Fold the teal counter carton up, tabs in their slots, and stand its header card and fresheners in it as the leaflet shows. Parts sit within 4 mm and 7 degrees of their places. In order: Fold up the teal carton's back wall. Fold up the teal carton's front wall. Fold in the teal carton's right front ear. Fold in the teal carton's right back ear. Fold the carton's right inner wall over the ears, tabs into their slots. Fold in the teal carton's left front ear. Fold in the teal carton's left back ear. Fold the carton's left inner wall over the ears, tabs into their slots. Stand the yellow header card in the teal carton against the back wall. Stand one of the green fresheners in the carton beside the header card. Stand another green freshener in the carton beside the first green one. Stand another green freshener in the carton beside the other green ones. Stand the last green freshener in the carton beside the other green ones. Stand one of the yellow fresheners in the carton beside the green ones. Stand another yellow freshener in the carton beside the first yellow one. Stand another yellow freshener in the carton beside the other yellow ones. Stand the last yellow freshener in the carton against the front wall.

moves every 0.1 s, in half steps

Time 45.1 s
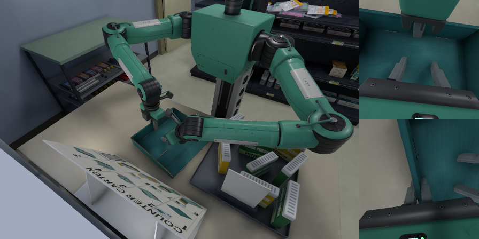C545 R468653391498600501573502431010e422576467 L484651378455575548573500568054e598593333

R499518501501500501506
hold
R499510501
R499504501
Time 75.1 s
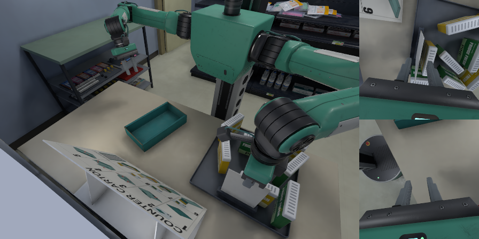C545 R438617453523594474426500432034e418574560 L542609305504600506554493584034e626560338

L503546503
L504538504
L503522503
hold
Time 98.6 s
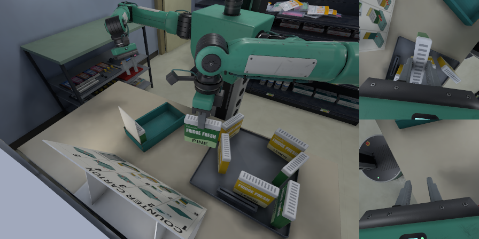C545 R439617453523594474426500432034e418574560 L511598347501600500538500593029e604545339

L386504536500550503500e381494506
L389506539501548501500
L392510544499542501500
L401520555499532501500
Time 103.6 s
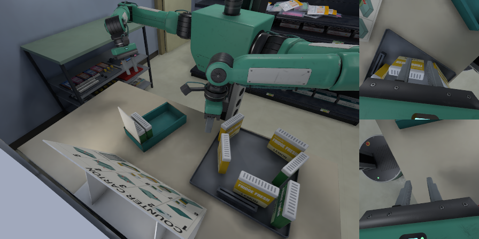C545 R439617453523594474426500432034e418574560 L525614355495600493514507599034e618549339

L615500457504466498500e617542519
L616500456503466497500e613546526
L615498454503466497500e608550534
L613498456504464498500e604556541
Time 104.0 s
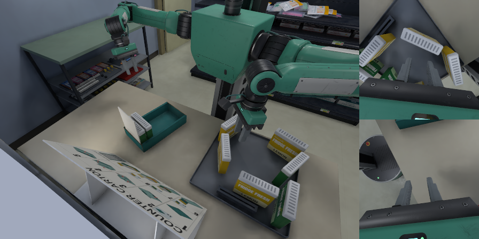C545 R439617453523594474426500432034e418574560 L550614345497600495487504599034e645560345

L613500456504466498500
L613500456503466497500
L613500456503464497500
L612502457504466498500
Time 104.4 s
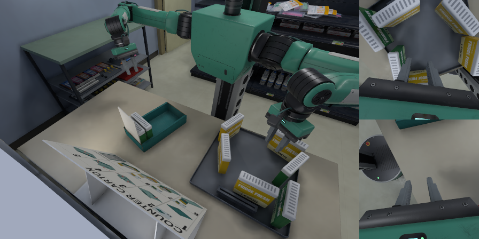C545 R439617453523594474426500432034e418574560 L575614335498600498461501592034e665575356

L609510457504468498500
L587524466503474497500
L548544482501484496500
L520542494
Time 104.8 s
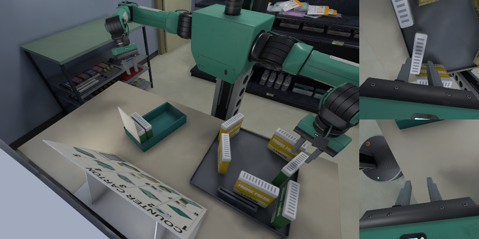C545 R439616453523594474426500432034e418574560 L592620328499600500444499583034e675586366

L507518498
hold
hold
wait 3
L499498501
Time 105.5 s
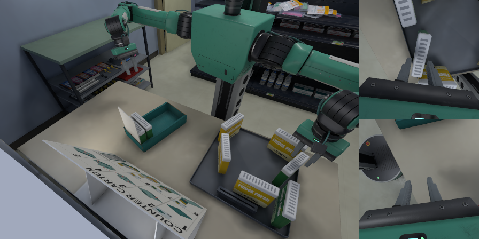C545 R439617453523594474426500432034e418574559 L593622328500600500444500583034e676586367

L497498503
hold
hold
hold
L497502500499500501511
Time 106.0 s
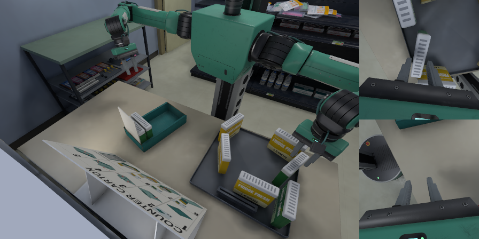C545 R439617453523594474426500432034e418574559 L593622328500600500444500583034e675586366

L496506499499502501500
L497510500500502500500
L500514503
L500518503e497508500
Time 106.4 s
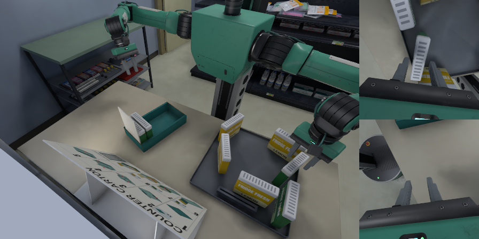C545 R439617453523594474426500432034e418574559 L592625327500600500445500583045e675586366

L501518501
L501514501
L501512501
L500506503
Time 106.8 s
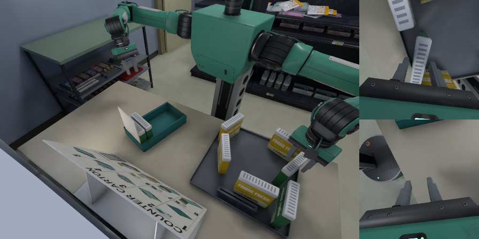C545 R439617453523594474426500432034e418574559 L592629327500600500445500583045e676587367

hold
hold
L501498501
L501498501500500500460
L501498501500500500460
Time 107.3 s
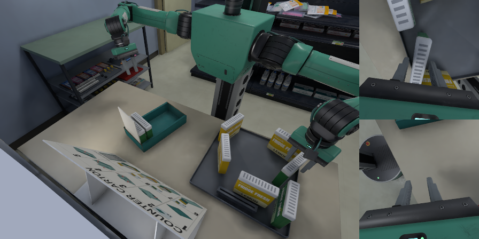C545 R439617453523594474426500432034e418574559 L592629327500600500445500583043e676587367

L501498501500500500460
L500498503500500500490
L500498503500500500490
L501498501500500500490
hold
L501494501
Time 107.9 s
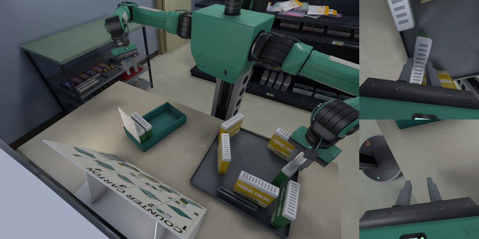C545 R439617453523594474426500432034e418574559 L592629327500600500445500583029e676587367

L500484503
L500452503
L500422503
L500398503
